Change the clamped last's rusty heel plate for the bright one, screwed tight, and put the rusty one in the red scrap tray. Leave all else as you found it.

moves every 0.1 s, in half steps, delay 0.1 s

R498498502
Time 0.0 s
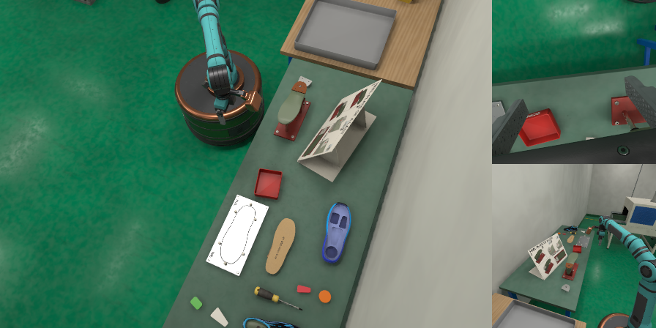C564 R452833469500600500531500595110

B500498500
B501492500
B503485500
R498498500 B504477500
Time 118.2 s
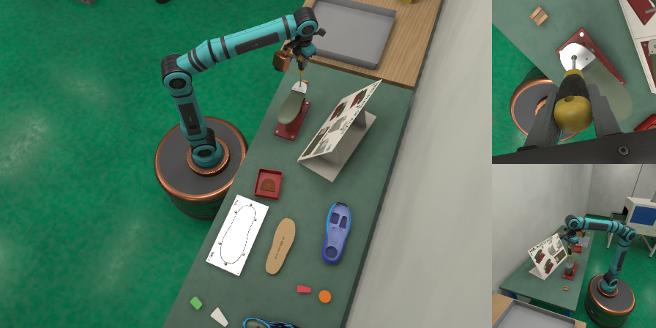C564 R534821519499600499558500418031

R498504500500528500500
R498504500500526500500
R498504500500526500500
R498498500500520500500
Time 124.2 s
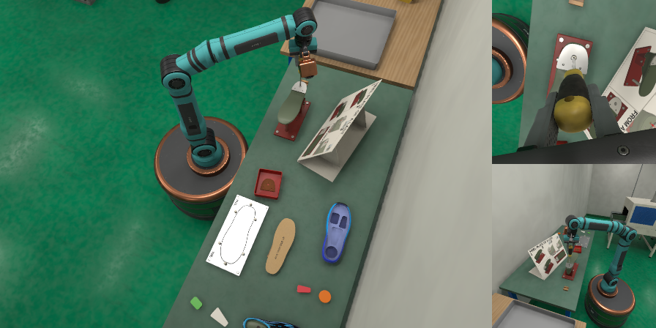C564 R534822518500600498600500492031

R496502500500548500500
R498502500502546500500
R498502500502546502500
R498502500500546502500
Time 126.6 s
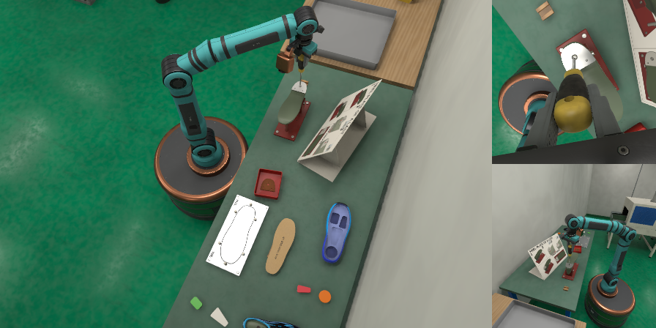C564 R534820519499600499585501448031

R498498498500370498500
R500496498500372498500
R500496498500372498500
R500496498500372498500
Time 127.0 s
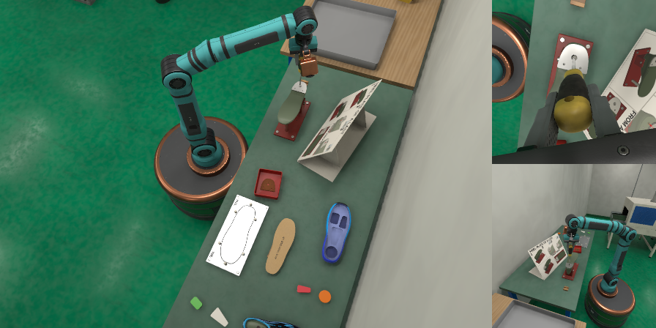C564 R534820518500600499597500525031

R498498498500372500500
R498498500502372500500
R500498500502372500500
R500496500502372498500
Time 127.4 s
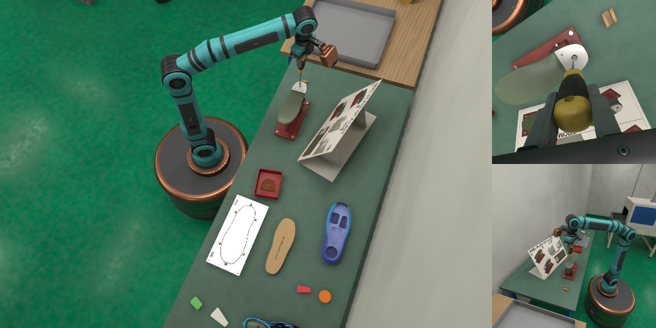C564 R535820519501600499549500587031

R498496500502372498500
R496496500502372500500
R496498500500372500500
R498498500500370500500
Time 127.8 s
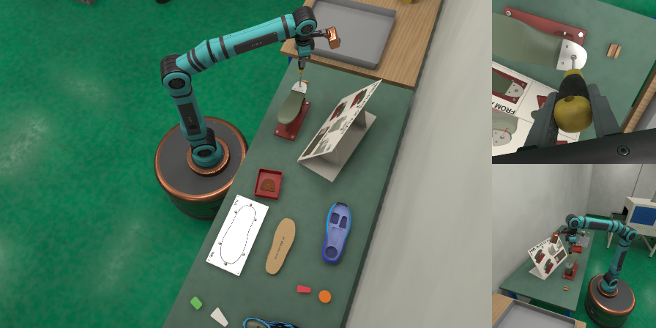C564 R535820519501600500472500596031

R498498500502370500500
R496496500502370500500
R496496500502370500500
R496496500500368500500
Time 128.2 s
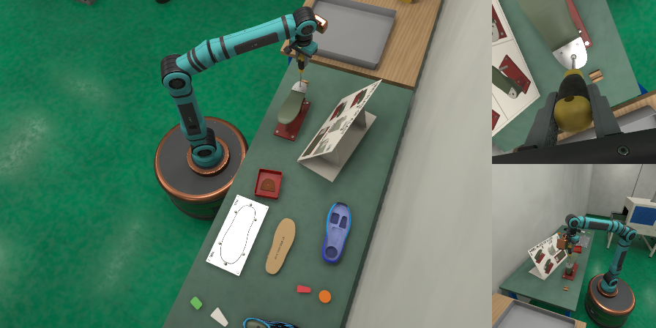C564 R535820519501600502411500546031

R496498500500366500500
R496498500500368500500
R496498498500386500500
R496498498500408500500
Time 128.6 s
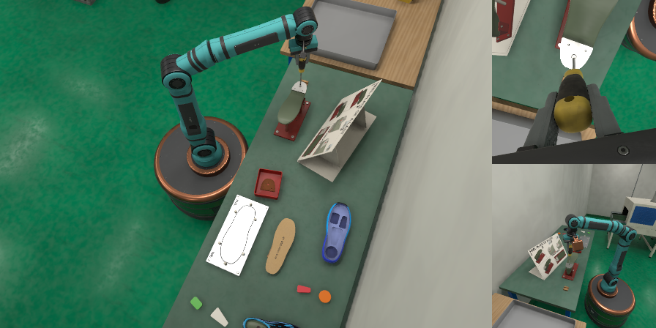C564 R534820519500600502405501468031

R498506498500444502500
R498512498
R498512498
hold
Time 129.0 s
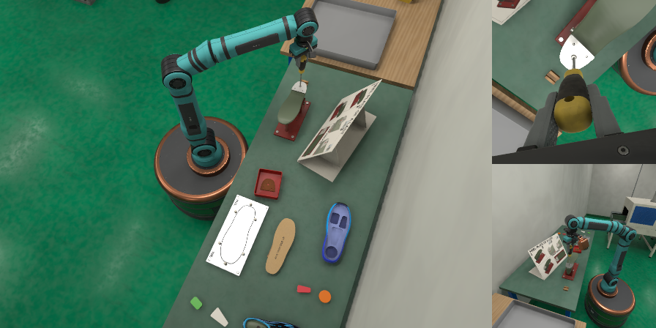C564 R534821519499600502416500446031

R496504500500500500500
R498504500
hold
hold
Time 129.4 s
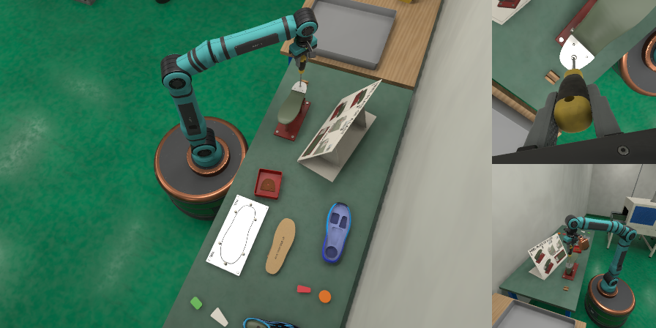C564 R534822519499600502416500446031

R498504500500528500500
R498504500500558500500
R498504498500594500500
R498504498500616500500
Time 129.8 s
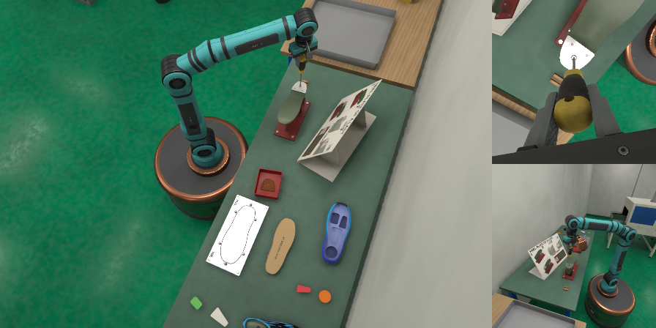C564 R535822519500600502404500472031

R498504498500630500500
R498504498500634500500
R498504498500634502500
R498504498500634502500
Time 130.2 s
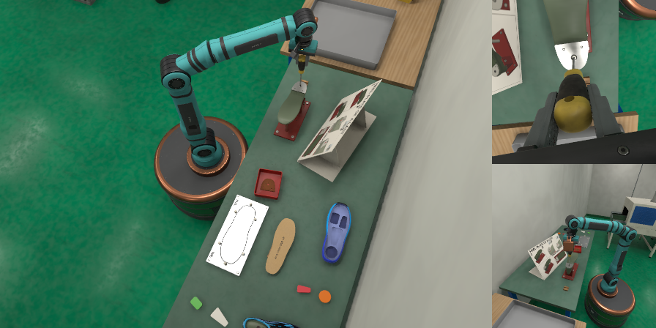C564 R535822519501600502413500550031

R498504498500632502500
R498504498500632502500
R496504498500630502500
R496504498500630502500
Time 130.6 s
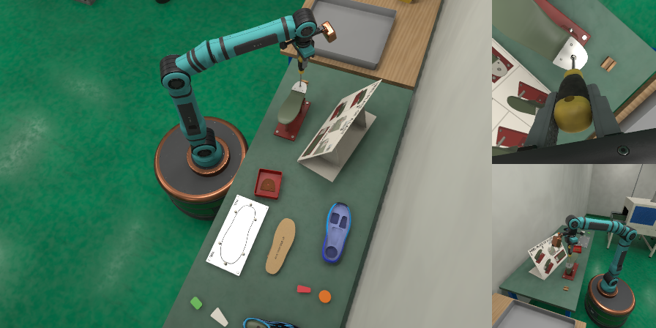C564 R535822519502600501476500597031

R496504498500630502500
R496504500500630502500
R496504500500630502500
R496504500500630502500
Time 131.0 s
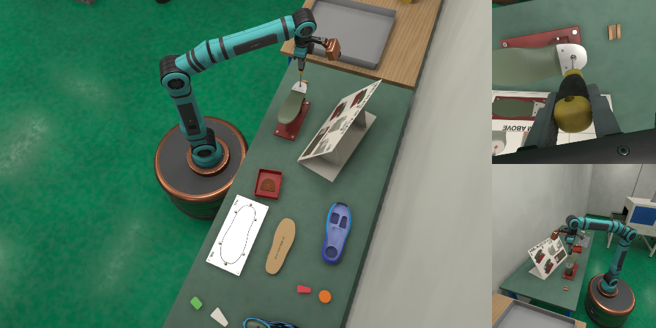C564 R535822518502600499553499585031

R496504500500632502500
R496504500500632502500
R496504502500630502500
R496504502500612502500
